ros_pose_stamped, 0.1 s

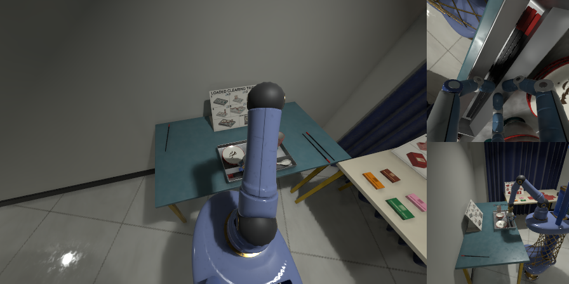R 371 -164 818, 1 0 -100, 100 2 1, 15, tips 0 -14 133, 14 8 133, -14 8 133. Base. Camera 15 133 1601, 61 -14 -78, -23 -97 0
pose: {position: {x: 0.3711, y: -0.1641, z: 0.8180}, orientation: {x: 0.700, y: 0.714, z: 0.000, w: 0.003}}
gripper: {position: 0.0148}
thumb: {thumb_x: 0.0000, thumb_y: -0.0140, thumb_z: 0.1325}
index: {index_x: 0.0139, index_y: 0.0083, index_z: 0.1329}
middle: {middle_x: -0.0137, middle_y: 0.0082, middle_z: 0.1331}
base: {forward: 0.0000, left: 0.0000, turn_left: 0.000}

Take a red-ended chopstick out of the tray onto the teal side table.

pose: {position: {x: 0.3690, y: -0.1767, z: 0.8458}, orientation: {x: 0.754, y: 0.657, z: 0.003, w: -0.009}}
gripper: {position: 0.0132}
thumb: {thumb_x: 0.0000, thumb_y: -0.0137, thumb_z: 0.1328}
index: {index_x: 0.0128, index_y: 0.0077, index_z: 0.1326}
middle: {middle_x: -0.0126, middle_y: 0.0077, middle_z: 0.1327}
